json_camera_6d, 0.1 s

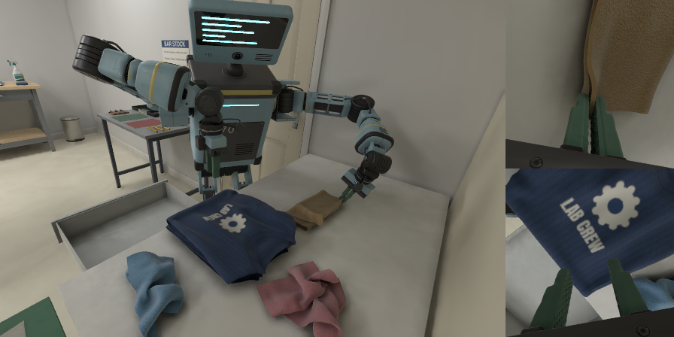R -122 6 730, -4 90 44, 48 40 -78, 39. L 375 122 978, -32 69 65, -62 -67 41, 5. Base. Camera 1353, 4 -90 -43
{"right": {"position": [-0.122, 0.006, 0.730], "rotation": [0.874, -0.182, 0.450, 0.484, 0.400, -0.778], "gripper": 0.039}, "left": {"position": [0.375, 0.122, 0.978], "rotation": [-0.717, 0.271, -0.642, -0.620, -0.668, 0.412], "gripper": 0.005}, "base": [0.000, 0.000, 0.000]}

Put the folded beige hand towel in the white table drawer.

{"right": {"position": [-0.122, 0.006, 0.730], "rotation": [0.874, -0.182, 0.450, 0.484, 0.400, -0.778], "gripper": 0.039}, "left": {"position": [0.376, 0.119, 0.976], "rotation": [-0.717, 0.272, -0.642, -0.623, -0.663, 0.415], "gripper": 0.000}, "base": [0.000, 0.000, 0.000]}
